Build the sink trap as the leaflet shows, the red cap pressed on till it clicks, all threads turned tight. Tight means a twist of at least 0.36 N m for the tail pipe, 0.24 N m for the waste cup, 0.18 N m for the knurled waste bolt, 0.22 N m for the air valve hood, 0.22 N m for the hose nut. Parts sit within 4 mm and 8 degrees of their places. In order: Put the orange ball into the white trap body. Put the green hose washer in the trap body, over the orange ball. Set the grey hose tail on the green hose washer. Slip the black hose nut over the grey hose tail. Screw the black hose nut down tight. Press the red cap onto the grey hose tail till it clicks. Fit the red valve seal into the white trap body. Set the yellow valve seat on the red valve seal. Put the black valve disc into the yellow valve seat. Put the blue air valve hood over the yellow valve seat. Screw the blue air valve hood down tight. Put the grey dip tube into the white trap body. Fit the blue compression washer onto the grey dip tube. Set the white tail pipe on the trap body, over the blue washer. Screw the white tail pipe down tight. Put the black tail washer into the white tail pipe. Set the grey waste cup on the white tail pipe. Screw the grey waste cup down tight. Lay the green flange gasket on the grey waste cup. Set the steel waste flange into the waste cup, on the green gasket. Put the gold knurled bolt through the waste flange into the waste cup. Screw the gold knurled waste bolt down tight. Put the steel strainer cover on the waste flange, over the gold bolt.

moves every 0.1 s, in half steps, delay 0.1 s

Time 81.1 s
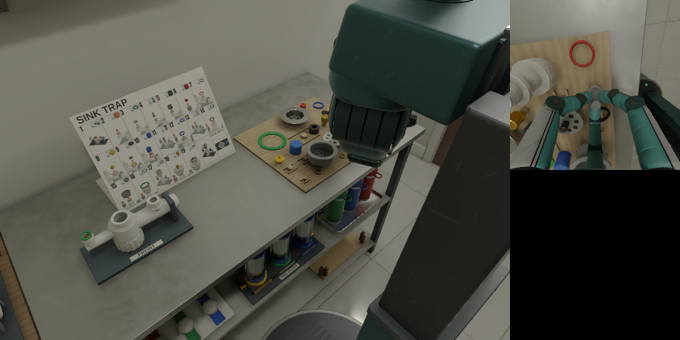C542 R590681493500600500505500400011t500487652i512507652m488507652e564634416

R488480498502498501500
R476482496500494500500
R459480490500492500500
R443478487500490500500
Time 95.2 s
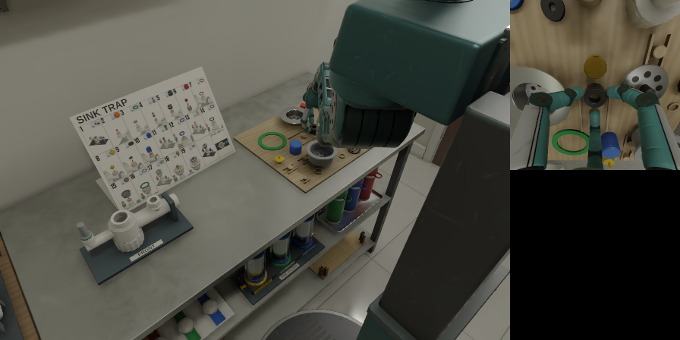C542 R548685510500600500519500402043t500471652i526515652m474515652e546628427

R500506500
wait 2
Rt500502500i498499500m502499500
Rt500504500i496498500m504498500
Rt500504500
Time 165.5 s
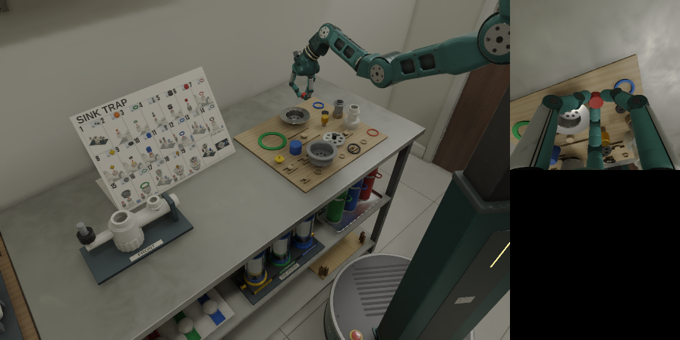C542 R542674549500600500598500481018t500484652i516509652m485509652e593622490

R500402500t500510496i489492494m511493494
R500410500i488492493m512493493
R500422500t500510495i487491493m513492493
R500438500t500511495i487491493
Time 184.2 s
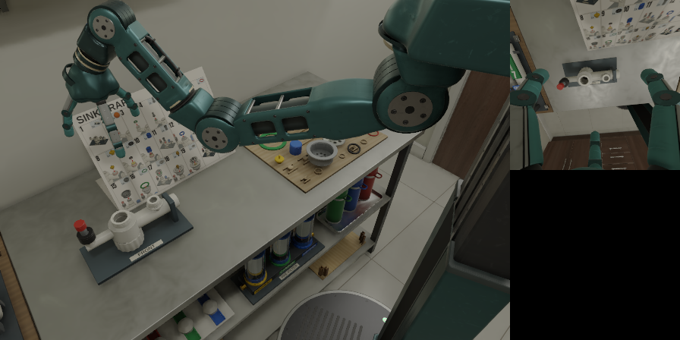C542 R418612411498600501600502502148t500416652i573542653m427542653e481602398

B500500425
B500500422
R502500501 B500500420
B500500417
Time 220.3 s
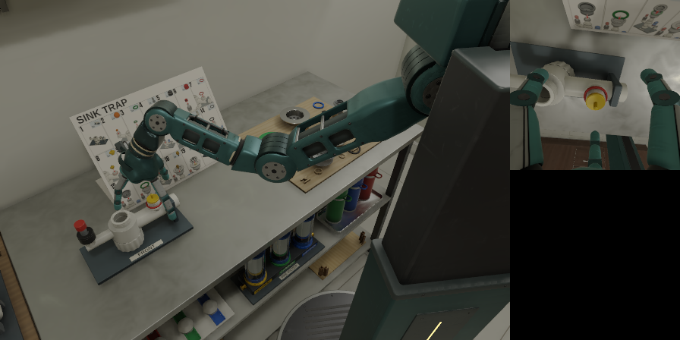C542 R429665405500600500596500529148t500415652i573542653m427542653e509626398

R505458504t500513500i491495500m509495500
R518458521500504500500t500512500i490494500m509495500
R539472541501508498500t500508500i491495499m509495499
R558484560501512498500t500505500i491495499m509495499
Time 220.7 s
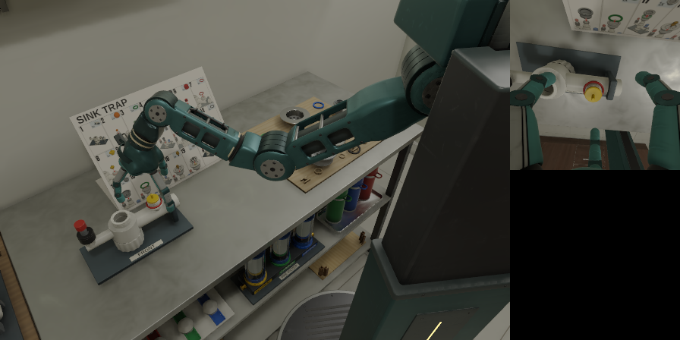C542 R431658407500600500596500528131t500427653i564537653m436537653e508626399

R571490570500512500500t500504500i490495500m509495500
R578490577498512499500t500505500i489494500m510494500
R577490579498510499500t500507500i489494500m510494500
R575492578501510498500t500508500i490494500m510494500
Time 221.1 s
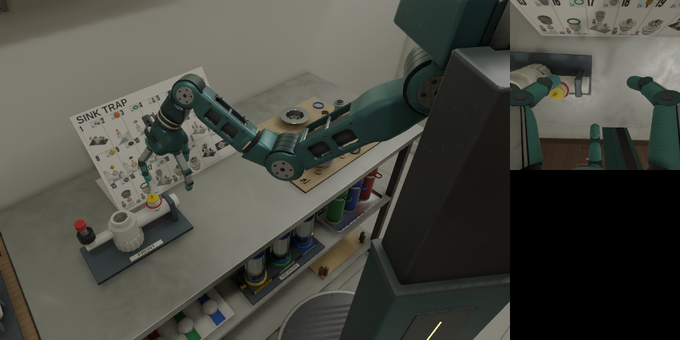C542 R445656421500600500598500519109t500434653i553530653m447531653e516632406

R576494576501510498500t500508500i490494500m510494500
R578492577501512498500t500508500i490494496m510494497
R576492576501512498500t500508500i490494492m510494493
R575492578501512498500t500508500i490494487m510494489
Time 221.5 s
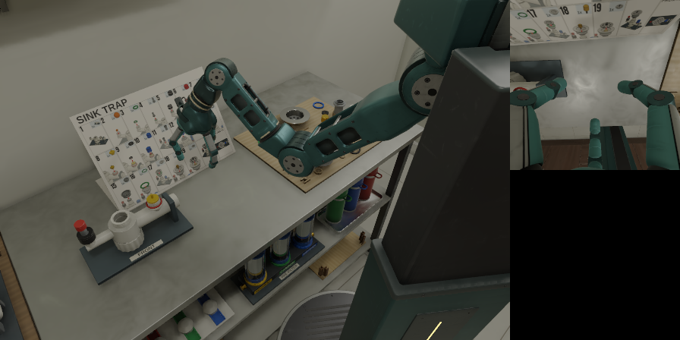C542 R462654438500600500599500512083t500444653i540523652m459523652e525637414

R575492578500512500500t500510498i490494488m511494487
R578492577500512500500t500512493i490494492m510494491
R578492577501510498500t500512489i497498497m508495495
R576490576501510498500t500512486i497499499m502499498
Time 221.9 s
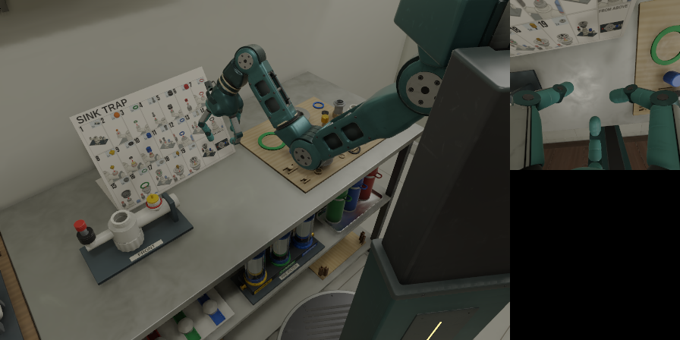C542 R478652454499600500600501503053t500457650i526515638m473515638e533638422

R575490578501512498500t500511490i497498499m503499499
R576492576498512499500t500509495i497498500
R576492576500512500500t500503502i497498499m503498499
R575492578501512498500t500502501i490494494m511494494
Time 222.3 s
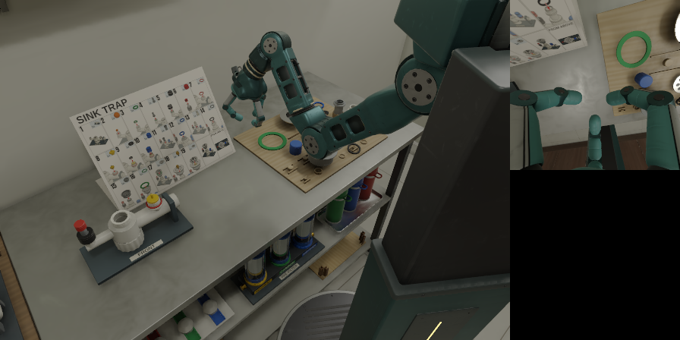C542 R494650471500600500600500494037t500472637i523513636m477513636e541637431

R575492578501510498500t500497499i499500500m500500501
R578492577500510500500t500503498m498501501
R578490577500510500500t500502499i505503503m495503503
R576492576500512500500
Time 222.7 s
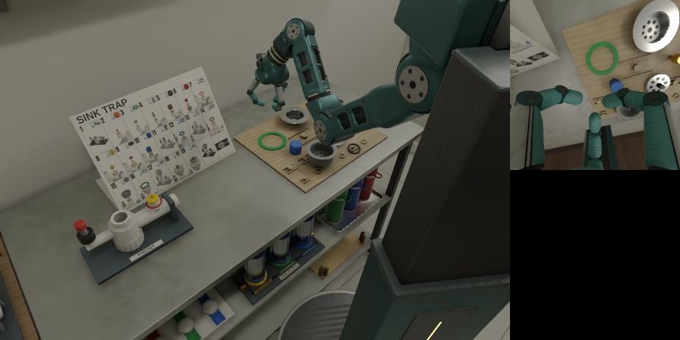C542 R511648488500600500599500486032t500472637i519511635m481511635e549634440

R575490578503510499500
R575492578503510499500
R576492576500510500500
R576492576500510500500
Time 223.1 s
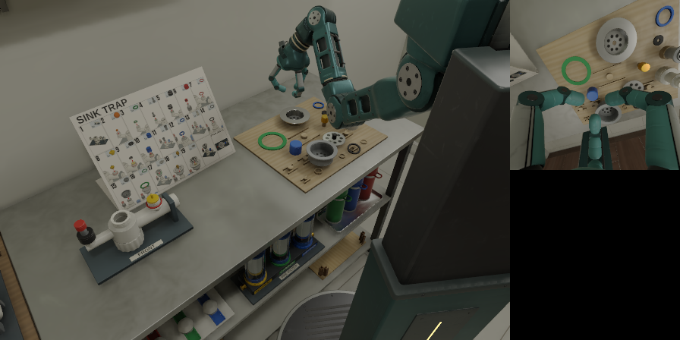C542 R527647504500600500598500479034t500474637i522513636m479512636e558628449

R577490579502510501500
R576490576503510499500
R576490574501510498500
R571492570500510500500
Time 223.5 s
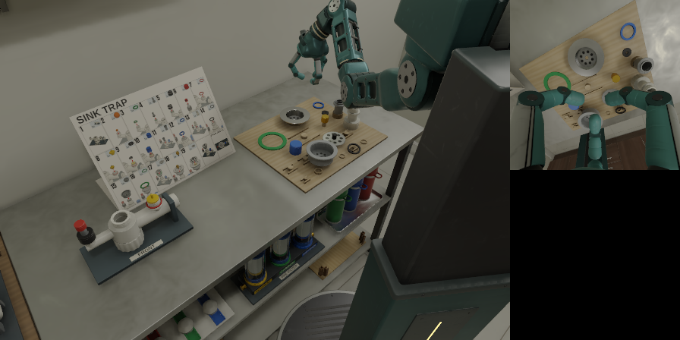C542 R544645521500600499596500471034t500474637i522513636m478512636e567618458

R564494566502510501500
R553494556503510499500
R542494544503508499500
R530496531500506500500
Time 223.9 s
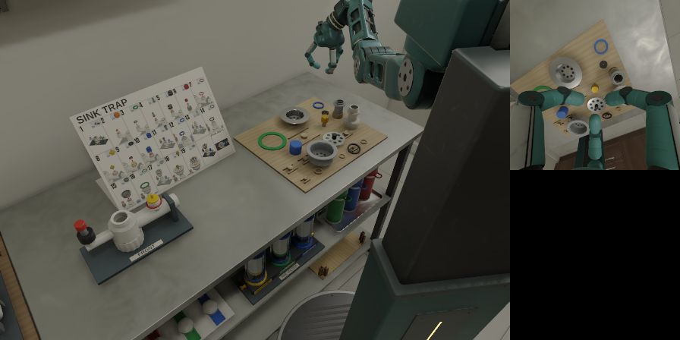C542 R558643535500600499593500464034t500474637i522513636m478512636e574604465

R521498520500504500500
R509498510
hold
hold
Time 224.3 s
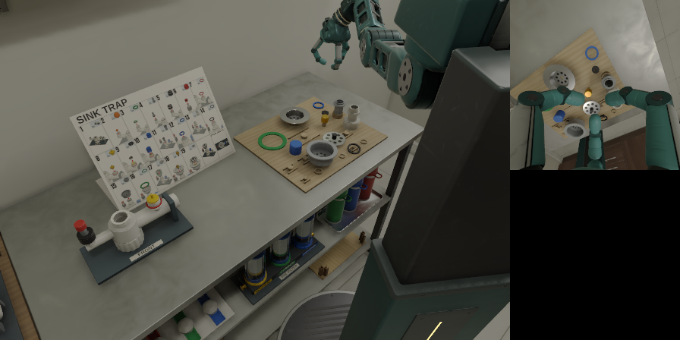C542 R562643539500600499592500461034t500474637i522513636m478512636e577596468

hold
hold
R500506500e500508500
R500518500e500518500
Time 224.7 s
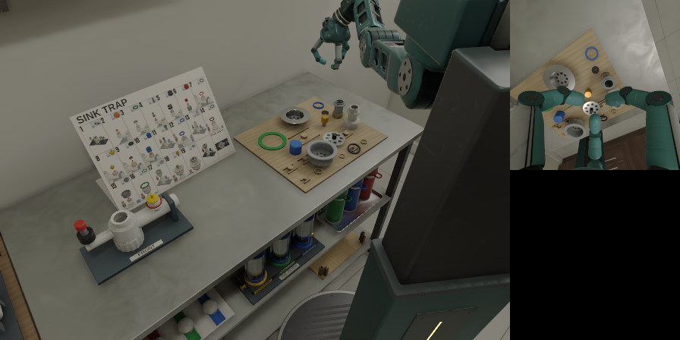C542 R562643540500600499592500462034t500474637i522513636m478512636e576597468

R500528500e500530500
R499538502e500540500
R500548500e500548500
R500556500e501552498
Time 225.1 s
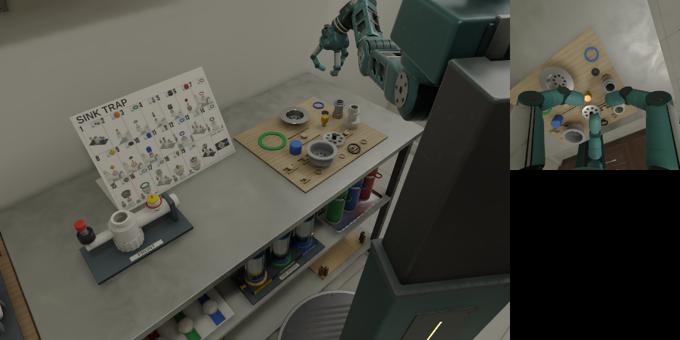C542 R562650540500600499592500462034t500474637i522513636m478512636e576603468

R500558500e501552498
R500550500e501548498
R500546500e500546500
R500544500e500546500
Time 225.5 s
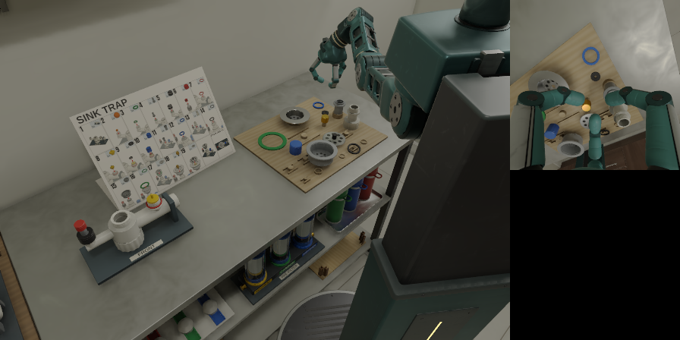C542 R562662540500600499592500462034t500474637i522513636m478512636e576613468

R500544500e500546500
R500544500e500546500
R500546500e500548500
R500546500e500548500
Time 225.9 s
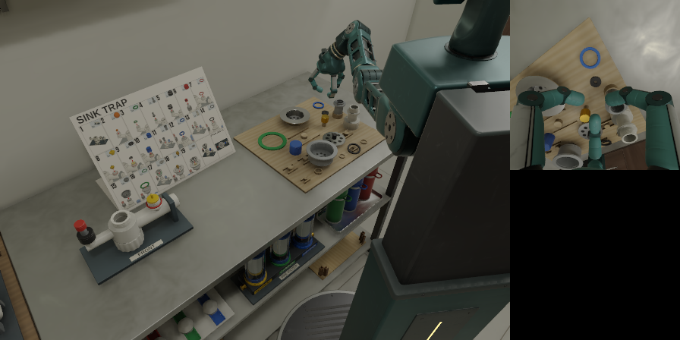C542 R562672540500600499592500462034t500474637i522513636m478512636e576623468

R500544500e500546500
R500546500e500546500
R500546500e500546500
R500542500e500546500
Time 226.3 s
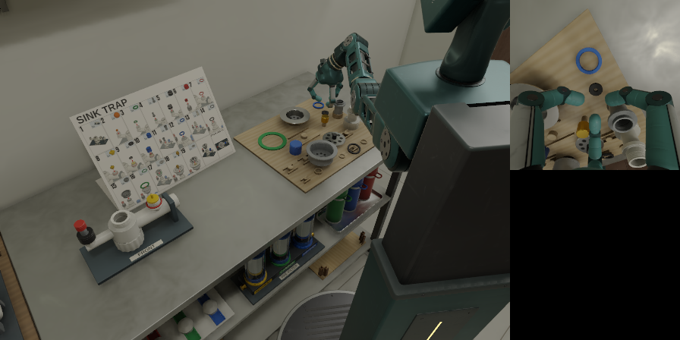C542 R562682540500600499592500462034t500474637i522513636m478512636e576633468

R500532500e500540500
R500518500e500526500
R500506500
hold
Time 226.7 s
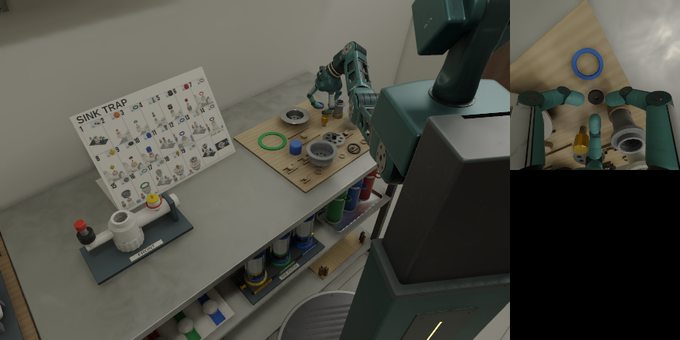C542 R562687540500600500592500462034t500474637i522513636m478512636e576641468

hold
hold
hold
hold
hold
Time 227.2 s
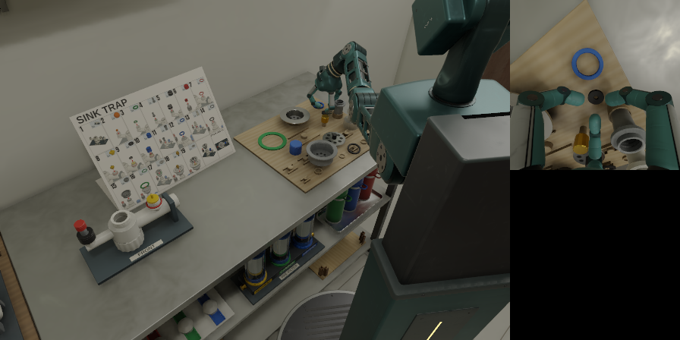C542 R562687540500600499592500462034t500474637i522513636m478512636e576641468

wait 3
R503508499502502501500
R503514497
R501518496
R501518498
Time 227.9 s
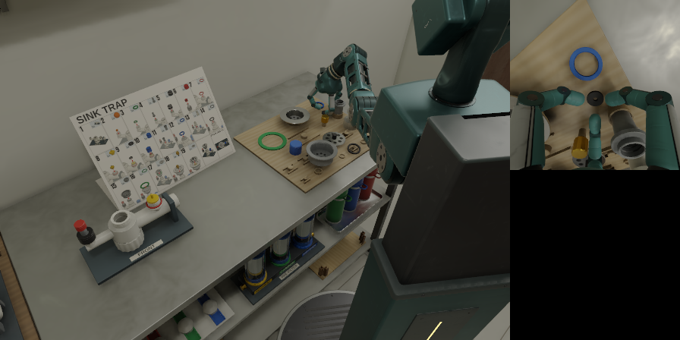C542 R563689539500600500592500461034t500474637i522513636m478512636e577644467

R500516500
R500514500
R500512500
R500508500
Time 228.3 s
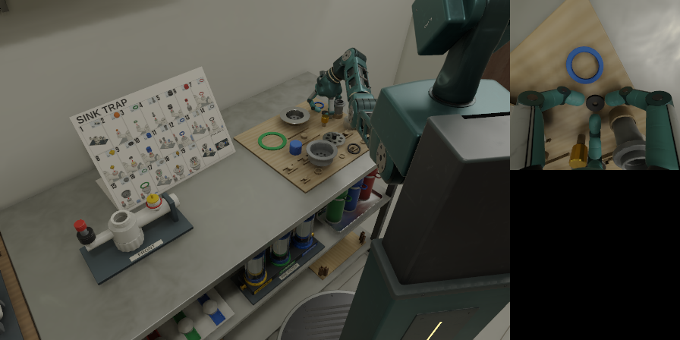C542 R563693539500600500592500461034t500474637i522513636m478512636e577645467

hold
hold
Rt500506500i496498500m504498500
hold
Ri496498500m504498500
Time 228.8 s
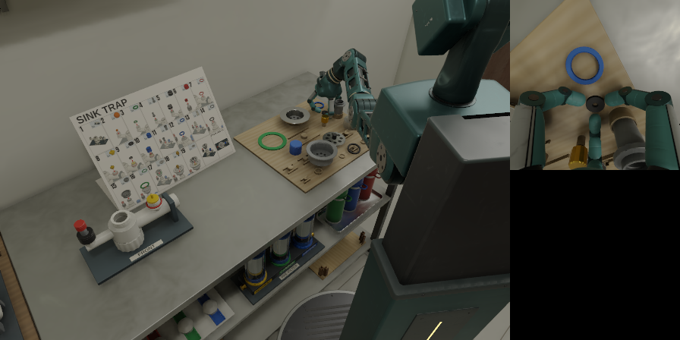C542 R563693539500600500592500461030t500477636i520512636m480512636e577645467

Rt500504500i496498500m504498500
R500502500i496498500m504498500
Rt500501500i498499500m504498500
Rt500500499i498499499m502499499
Rt500501498i496498497m504498497
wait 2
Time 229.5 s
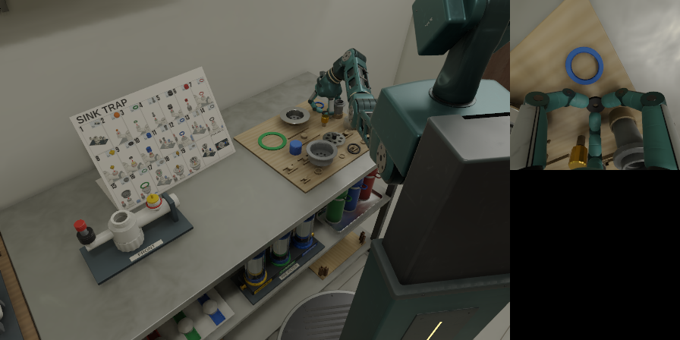C542 R563693539500600500592500461022t500481636i517510636m483510636e577645467

hold
R500498500
R500486500e500486500
R500468500e500470500
R500452500t500503499i495497498m504497498e500458500
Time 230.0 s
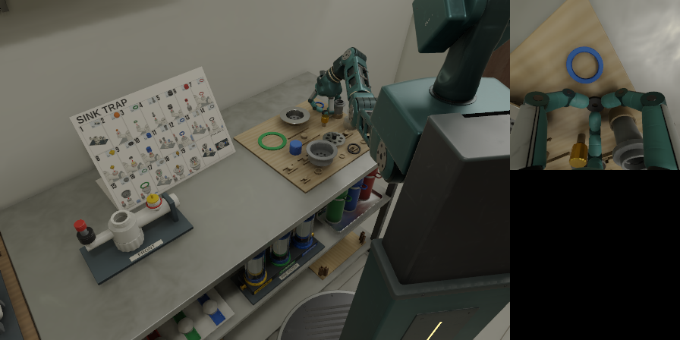C542 R563691539500600500592500461022t500481636i517510636m483510636e577644467

R501450498i495497497m505497497e500456500
R500450500e500454500
R500454500t500503498e500454500
R500456500e500454500
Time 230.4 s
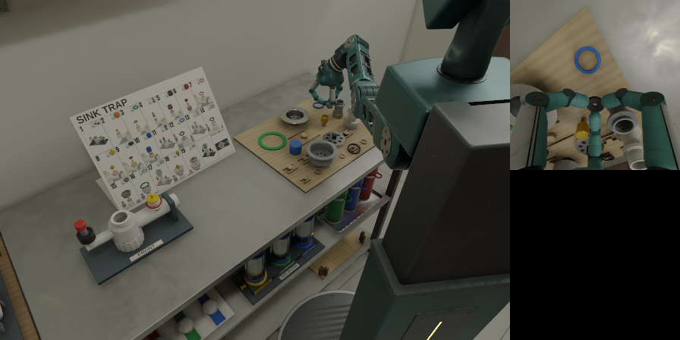C542 R563680539500600500592500461022t500481636i517510636m483510636e577635467

R500458500e500456500
R500460500e500458500
R500472500e501462498
R500488500
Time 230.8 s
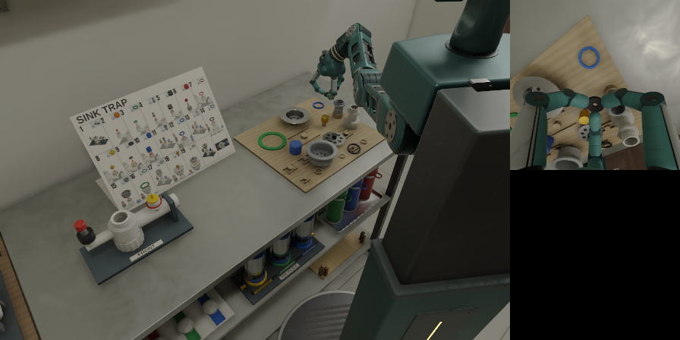C542 R563671539500600500592500461022t500481636i517510636m483510636e577625467

hold
hold
hold
hold
R487496489500498500500
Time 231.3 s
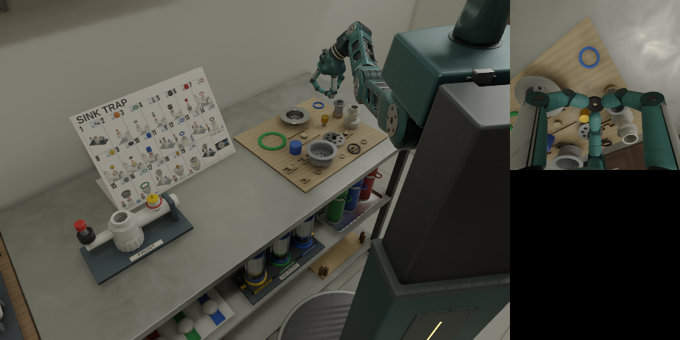C542 R563671539500600500592500461022t500481636i517510636m483510636e577623467

R474496478500496500500
R458496469500492500500
R446494459500490500500
R433492448500490500500
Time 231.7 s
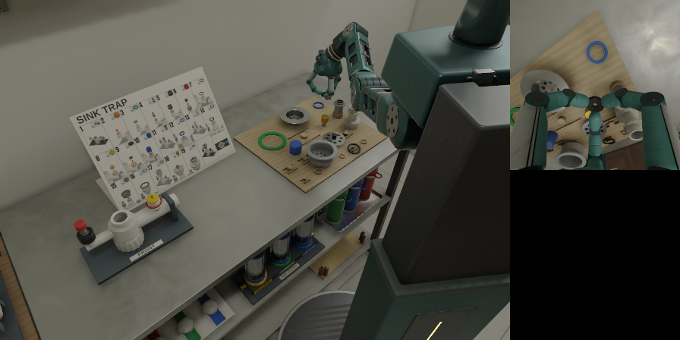C542 R558670535500600501593500464022t500481636i517510636m483510636e574629464

R423490440498490499500
R416490436498490499500
R415490433500490500500
R415490433499490502500
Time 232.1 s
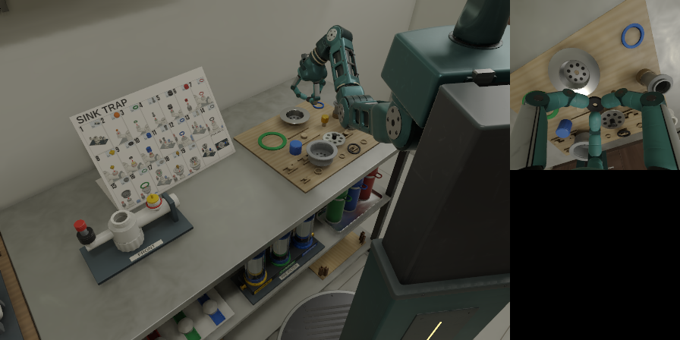C542 R542668523500600501596500471022t500481636i517510636m483510636e565639458

R415488433497490501500
R415488431498490499500
R417488432498490499500
R415486431499490502500
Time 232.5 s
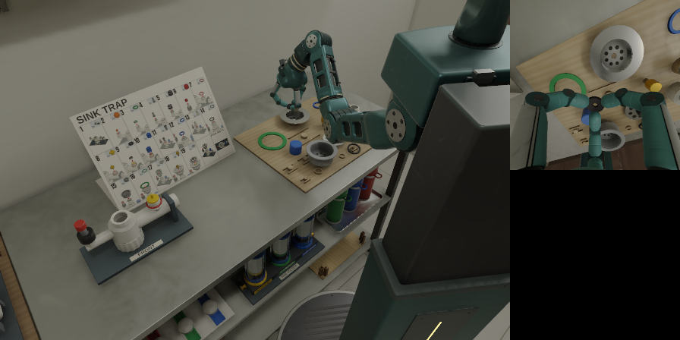C542 R524666508500600501598500478022t500481636i517510636m483510636e555646452

R418486430499490502500
R418486430500490500500
R419486428498490499500
R419486428498490499500
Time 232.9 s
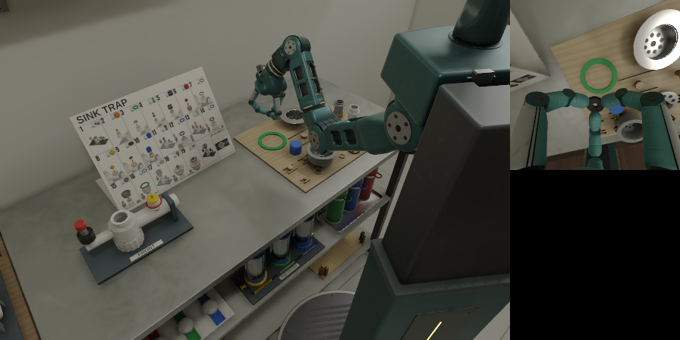C542 R506663494500600501599500485022t500481636i517510636m483510636e545649446

R419486428500492500500
R421484427500492500500
R422486423497490501500
R424486424497490501500
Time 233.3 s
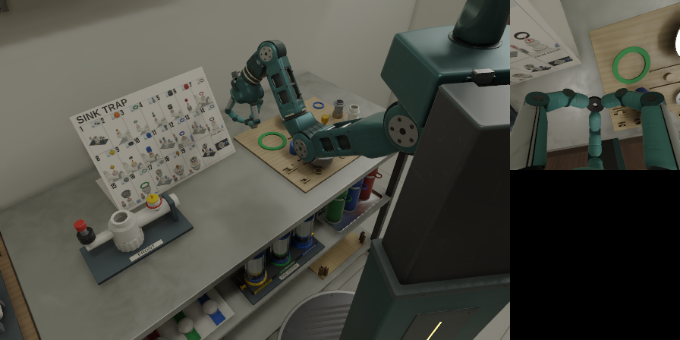C542 R488660478500600501600500492022t500481636i517510636m483510636e534649439

R425490422500490500500
R427490423500490500500
R428492421499490502500
R429494417499488502500
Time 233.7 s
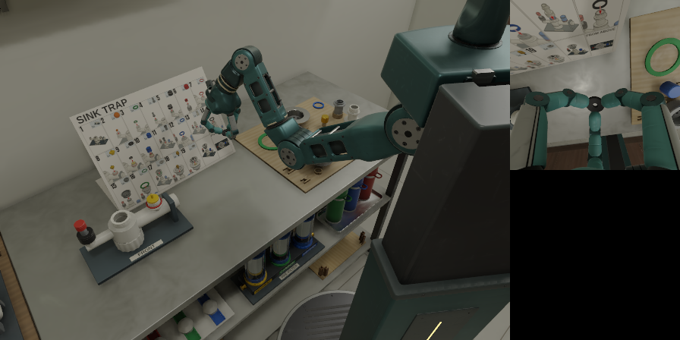C542 R472657461501600500600499499022t500481636i517510636m483510636e524647431

R431496418500488500500
R431496416500490500500
R432498414499490502500
R435500412499488502500
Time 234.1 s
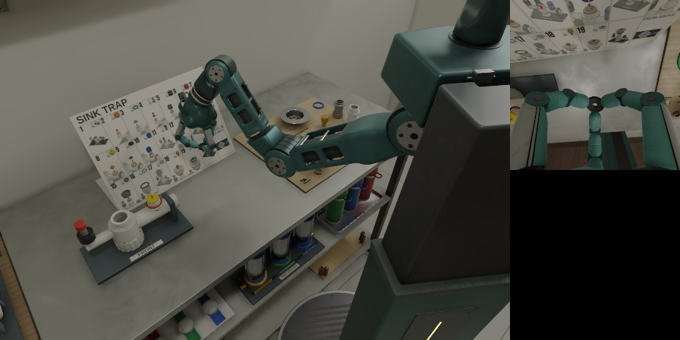C542 R457656443500600500600500508022t500481636i517510636m483510636e515645421

R436502413500486500500
R436504413500486500500
R438506414499488502500
R443506419499488502500
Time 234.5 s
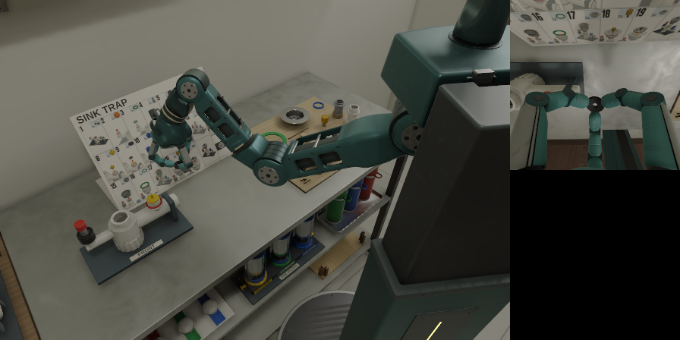C542 R443657424501600500599499517022t500481636i517510636m483510636e507642410

R450506428500486500500
R461504440500488500500
R469506454499490502500
R482510473
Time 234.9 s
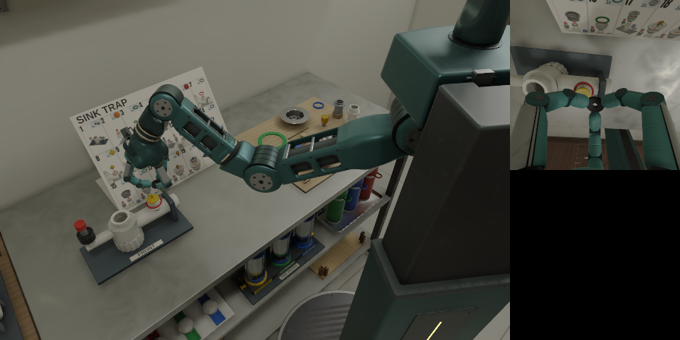C542 R432658409501600500596499526022t500481636i517510636m483510636e502638402

R493514489
R499512497
hold
R502500501
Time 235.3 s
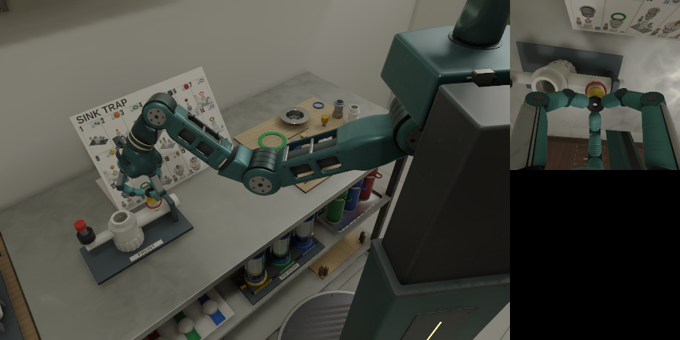C542 R430661405500600500596500529022t500481636i517510636m483510636e501638400

hold
R502500501500498500500
R500500500
hold
